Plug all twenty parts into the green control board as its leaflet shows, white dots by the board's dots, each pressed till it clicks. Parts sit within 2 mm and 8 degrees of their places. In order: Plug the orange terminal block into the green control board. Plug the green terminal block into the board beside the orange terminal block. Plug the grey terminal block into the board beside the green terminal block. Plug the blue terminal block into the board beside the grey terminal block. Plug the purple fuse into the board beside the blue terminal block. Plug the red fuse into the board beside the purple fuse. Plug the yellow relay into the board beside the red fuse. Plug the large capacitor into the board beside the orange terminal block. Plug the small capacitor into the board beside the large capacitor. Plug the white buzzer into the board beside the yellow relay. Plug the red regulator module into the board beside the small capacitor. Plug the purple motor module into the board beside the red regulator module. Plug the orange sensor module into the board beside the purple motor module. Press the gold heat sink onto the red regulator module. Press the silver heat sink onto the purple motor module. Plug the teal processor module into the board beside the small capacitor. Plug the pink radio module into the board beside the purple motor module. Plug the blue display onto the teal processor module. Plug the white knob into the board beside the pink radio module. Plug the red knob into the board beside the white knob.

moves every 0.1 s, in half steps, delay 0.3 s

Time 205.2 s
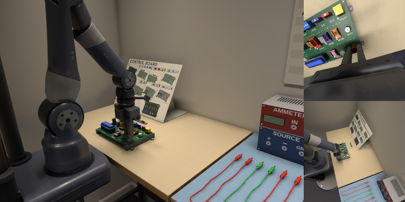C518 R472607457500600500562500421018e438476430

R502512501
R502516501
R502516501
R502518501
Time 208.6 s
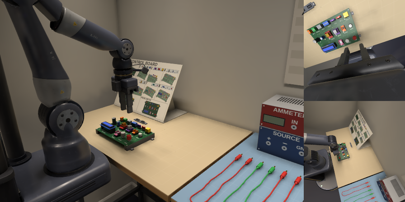C518 R472579457500600500562500422034e416475413

hold
hold
hold
hold
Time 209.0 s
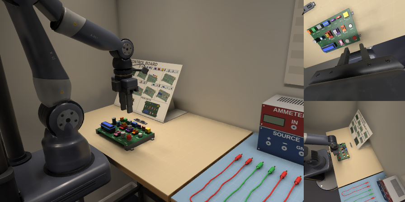C518 R472579457500600500562500422034e416475413

hold
hold
hold
hold
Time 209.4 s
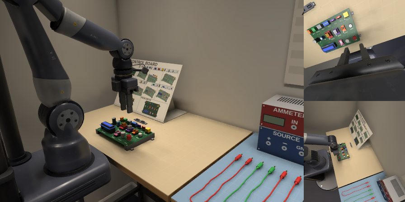C518 R472579457500600500562500422034e416475413

done
